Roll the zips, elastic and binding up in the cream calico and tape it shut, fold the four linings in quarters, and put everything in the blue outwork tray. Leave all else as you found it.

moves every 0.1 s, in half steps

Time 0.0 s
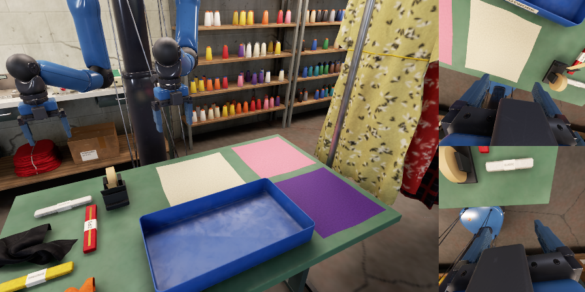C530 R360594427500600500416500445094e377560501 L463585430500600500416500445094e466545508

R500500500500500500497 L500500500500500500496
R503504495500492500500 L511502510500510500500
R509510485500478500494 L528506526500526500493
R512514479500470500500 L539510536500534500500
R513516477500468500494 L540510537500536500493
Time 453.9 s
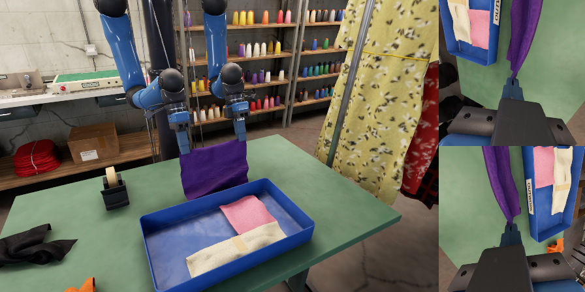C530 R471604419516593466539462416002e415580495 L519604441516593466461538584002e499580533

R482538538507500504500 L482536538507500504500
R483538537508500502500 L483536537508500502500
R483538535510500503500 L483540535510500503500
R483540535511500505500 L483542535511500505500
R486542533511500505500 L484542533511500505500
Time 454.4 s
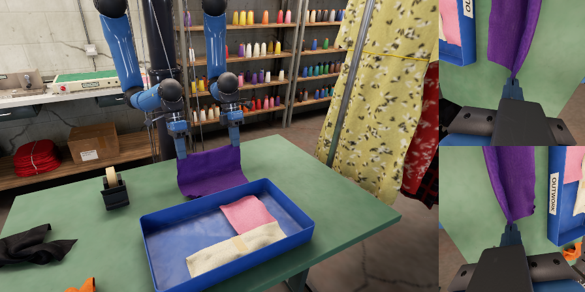C530 R467615429512596474540471413002e410582501 L514615451512596474460529587002e497582541

R486544531511500505500 L486542531511500505500
R485540529511500505500 L487540529511500505500
R486538527511500505500 L488538528511500505500
R488536526511500505500 L488536526511500505500
R491534522511500505500 L489534524511500505500
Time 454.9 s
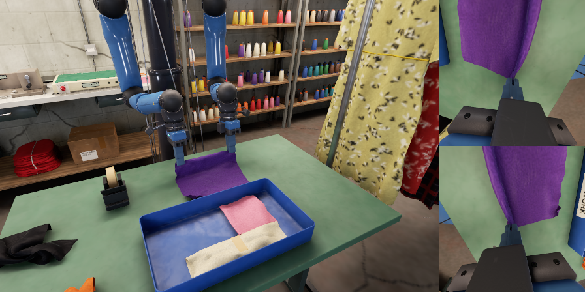C530 R463626436507598484542482411002e407583505 L511626458508598484459518589002e496583546

R492532520511500505500 L490532520511500505500
R490530520511500503500 L490530518511500505500
R490528518511500503500 L493526517511500505500
R492524514511500505500 L493524517511500505500
R494522513511500505500 L494522513511500505500
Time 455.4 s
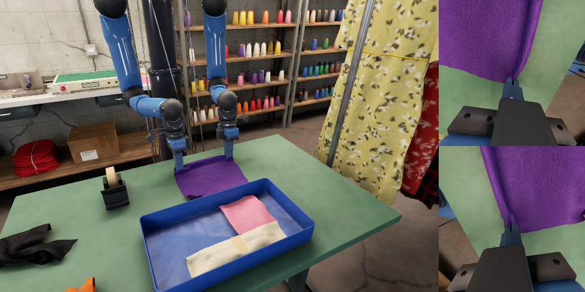C530 R461634441503600494542494410002e407583505 L509634463503600494458506591002e496583546

R497518511509500505500 L495520511509500505500
R498516508507500504500 L498516508507500504500
R498514506507500504500 L498514506508500502500
R497508503506500502500 L499508504
L499502502502500501500
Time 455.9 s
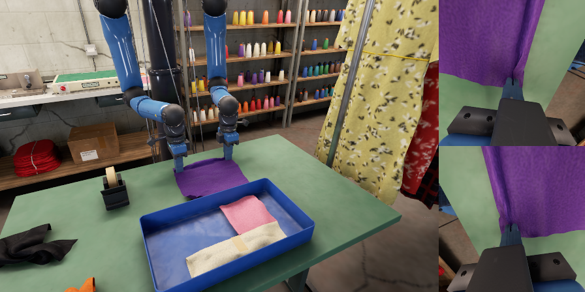C530 R460638443500600501542501409002e408583503 L508638465500600500458500591002e497583544

hold
hold
hold
R500500500500500500540 L500500500500500500540
hold
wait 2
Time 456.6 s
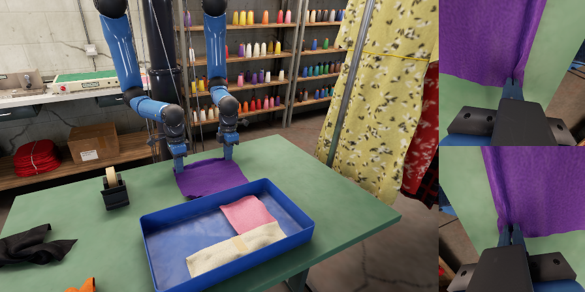C530 R460638443500600501542501409016e408583503 L508638465500600501458499591002e497583544

hold
hold
hold
hold
hold
hold
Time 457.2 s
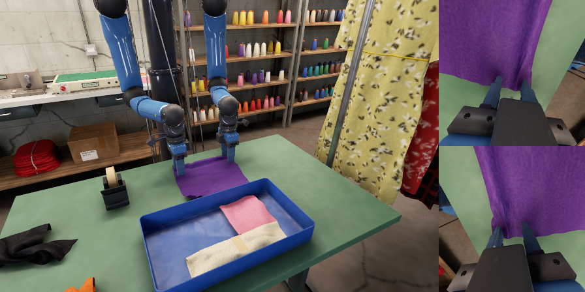C530 R460638443500600501542501409042e408583503 L508638465500600501458499591042e497583544

R502488501 L498486499
R502476499 L499476498
R503470497 L500470494
R507470492500500500496 L501470490
R516468482 L501468482
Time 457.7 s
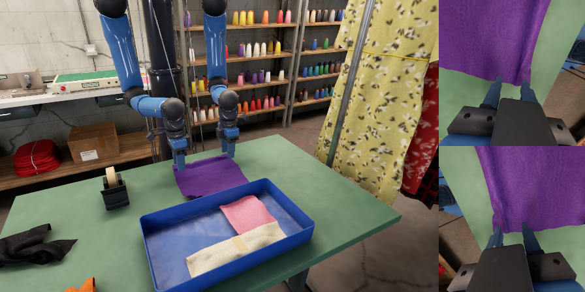C530 R461631441500600501542500409042e409583502 L508631463500600500458500591042e497582542

R526468468500500500495 L500468471
R539468453 L498468458
R544468444 L498468451
R530478461500500500497 L500480466
hold
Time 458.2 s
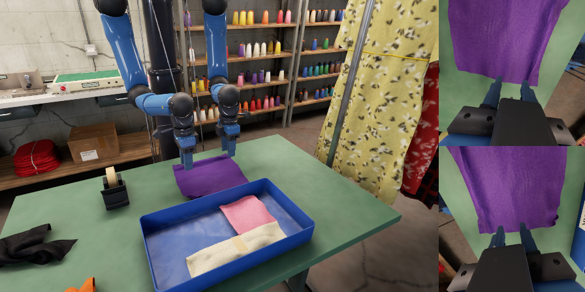C530 R470624430500600501542501409034e419578491 L508624453500600501458499591042e498579532

L499498502
hold
L499498502
hold
hold
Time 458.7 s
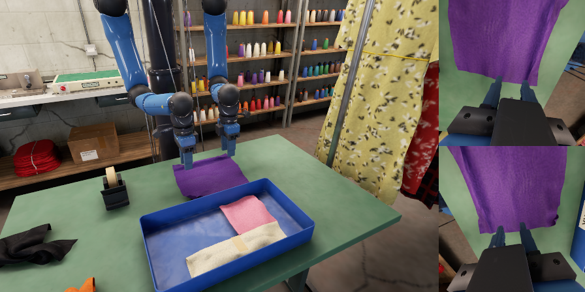C530 R470624431500600501542501409034e419578491 L508624454500600501458499591042e498579532

hold
hold
R504514499 L498514485500500500497
R511530497 L497530470
R512534493 L498534466
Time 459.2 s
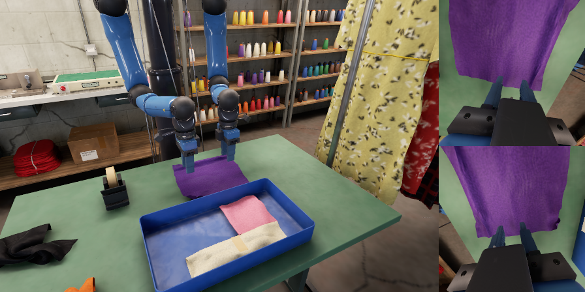C530 R471628431500600501542501409034e419578490 L507628450500600501458499591039e498578529

R511532493 L499532468498500499495
R507526496 L499526477
R506522500 L498522485
R502520501 L500520494
R500518500 L498518499
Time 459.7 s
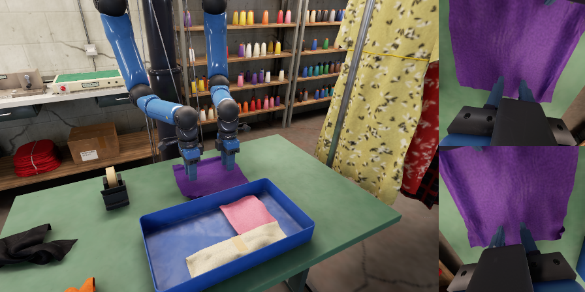C530 R473635430500600501542501409034e420577489 L507635445500600500458500591034e498576524

R500516500 L500514500
R500514500 L500514500
R500512500 L501512498
R500508500 L500508500
L500504500
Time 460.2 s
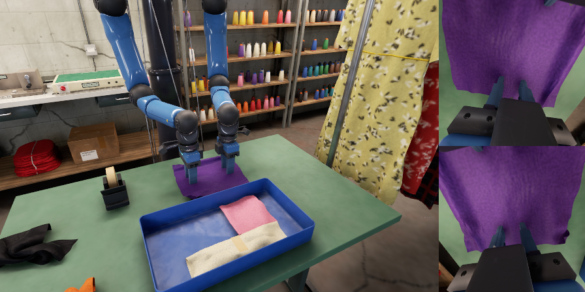C530 R473638429500600500542500409034e420577489 L507638445500600500458500591034e498576524

hold
R500502500
hold
R500502500500500500495 L499502502502500501495
hold
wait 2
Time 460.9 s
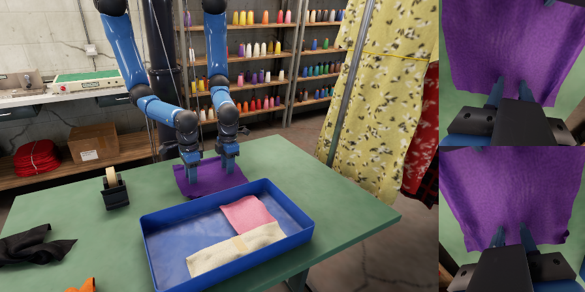C530 R473638429500600500542500409029e420577489 L507638445500600500458500591029e498576524

R500502500502500501495 L500502500500500500495
hold
R500502500500500500495 L499502502500500500495
hold
R498502501500500500495 L500502500502500501495
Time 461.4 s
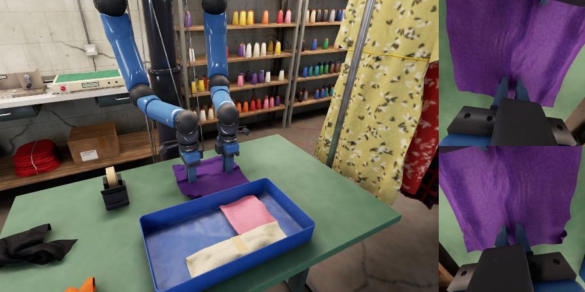C530 R473638429500600500542500409019e420577489 L507638445500600500458500591019e498576524

hold
R500502500500500500496 L500502500500500500495
R500502500
R500502500502500501497 L499502502500500500497
hold
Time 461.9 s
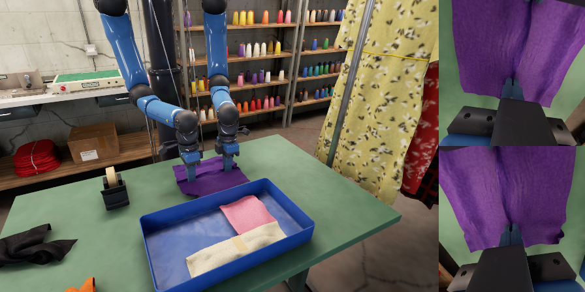C530 R473638429500600500542500409004e420577489 L507638445500600500458500591002e498576524

R500502500500500500497 L500502500500500500497
hold
hold
L499502502502500501504
hold
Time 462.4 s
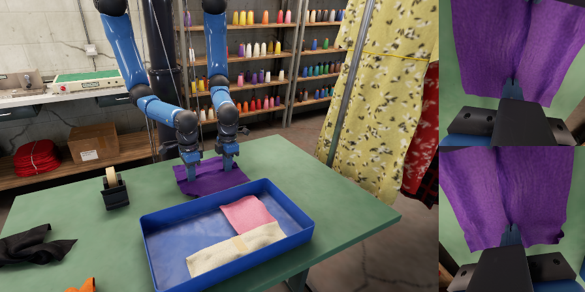C530 R473638429500600500542500409002e420577489 L507638445500600501458500591002e498576524

R500502500500500500504
hold
hold
hold
hold
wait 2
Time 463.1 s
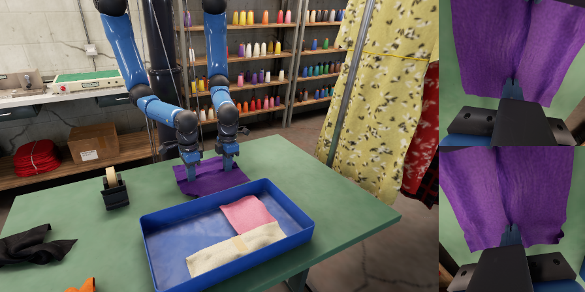C530 R473638429500600500542500409002e420577489 L507638445500600501458499591002e498576524

R501484498498500499500 L502484499496500499500
R501464496494500498500 L503466497494500498500
R504454493492500498500 L502456494492500498500
R504456493492500498500 L502454494493500496500
R505456491493500496500 L504454493493500496500
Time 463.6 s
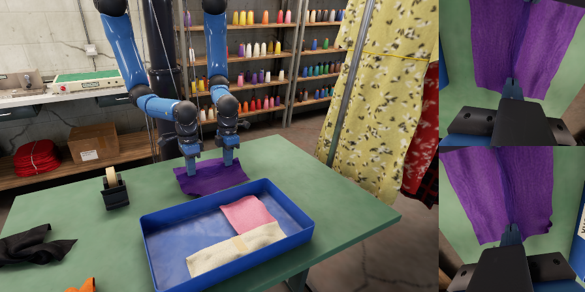C530 R474630428502600495542495409002e420578491 L508630444502600495458505591002e498577526

R503456490495500496500 L505454491495500496500
R506454487493500496500 L506454487493500496500
R507450485490500497500 L507452485491500495500
R509448484490500497500 L509450484490500497500
R512450483491500495500 L510450482490500497500
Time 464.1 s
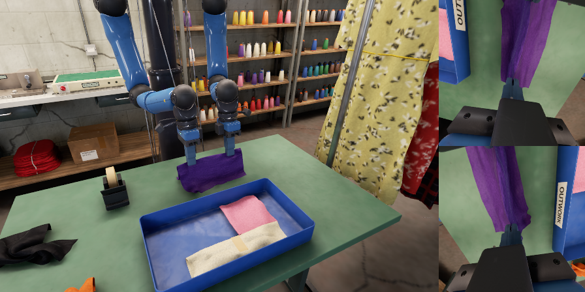C530 R476616425506599488542486410002e420577490 L509616440506599488458514590002e498577525

R512456481491500495500 L510456480491500495500
R511464478491500495500 L513464479491500495500
R514474475492500498500 L514472475493500496500
R515480471494500498500 L515480471495500496500
R518484468495500496500 L518486468494500498500
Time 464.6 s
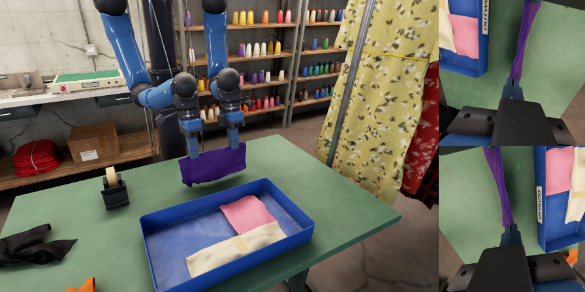C530 R479607418509598480541479412002e423575486 L513607434509598481459521589002e499575520

R519488466 L519486466494500498500
R519490466496500499500 L519490466
R519492466494500498500 L519494466497500497500
R519498466 L519498466
R518502468 L518502468498500499500
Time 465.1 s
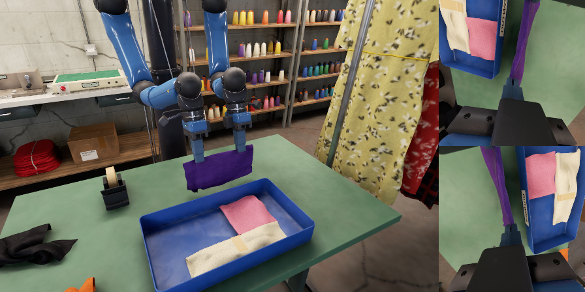C530 R484605408511597477541475412002e428571480 L518605424511597478459525588002e501570513

R518506468 L518504468
R516508469 L516508469
R510504482 L510504482
L504500495
R499498502
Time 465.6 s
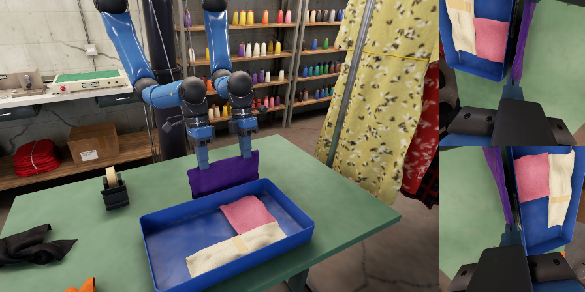C530 R488607402511597477541475412002e431567476 L522607418511597477459525588002e503567508

hold
hold
hold
hold
hold
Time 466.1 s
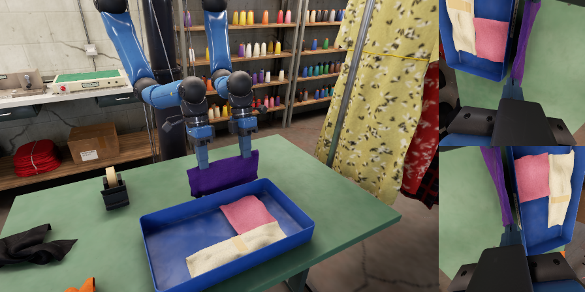C530 R488607402511597477541475412002e431567476 L521607418511597477459525588002e503567509

hold
hold
hold
hold
hold
